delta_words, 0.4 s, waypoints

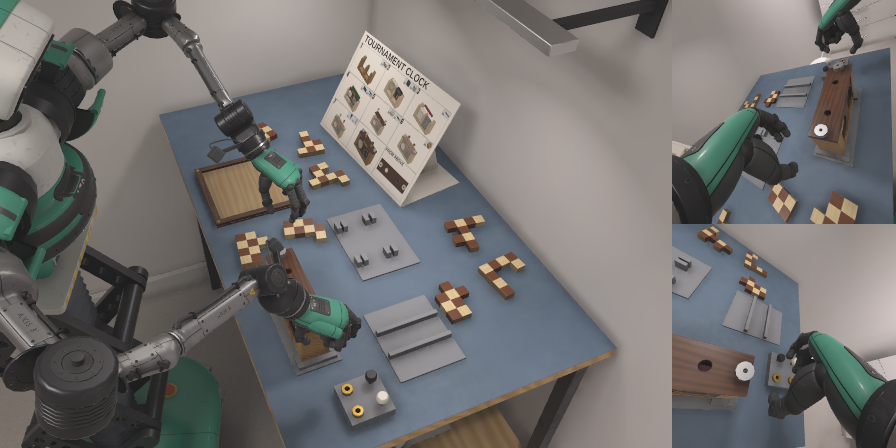R -16 962 677, 0 100 0, 100 0 9, 39, tips 15 8 119, 15 80 113, 6 44 74, -10 40 66, -21 39 60. L -115 916 973, 2 99 -13, -91 7 42, 41, tips 14 -19 125, 24 -75 126, 6 -74 125, -10 -40 66, -21 -39 59. Base. Camera 1096, 0 70 71, 100 0 0

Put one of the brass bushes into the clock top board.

R right 36 down 49 near 65 cw 20 close 15t501513487i501491494m500500501r500500500l500500500 L right 6 up 10 away 114 tipnear 13 ccw 7 tipright 1 open 1t500500500i500500500m500500500r500500500l500500500 B500500500
